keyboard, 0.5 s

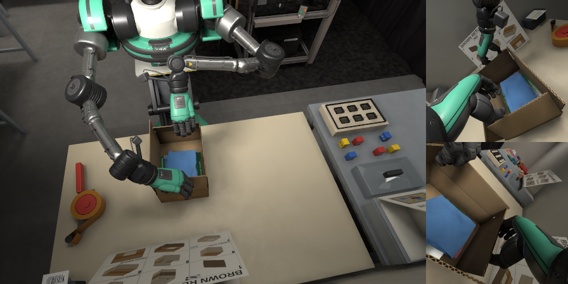R -120 751 265, 2 99 -14, 99 0 16, 46, tips 15 16 124, 21 77 125, 4 77 125, -12 78 121, -28 79 109. L -114 700 476, 0 100 0, -13 0 99, 30, tips 15 -24 124, 21 -69 126, 4 -70 125, -13 -70 121, -27 -72 109. Base. Camera 1711, 0 86 51, 100 0 0

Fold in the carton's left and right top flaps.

R> x1 L> a5 f20 w23 i3 j1 x1
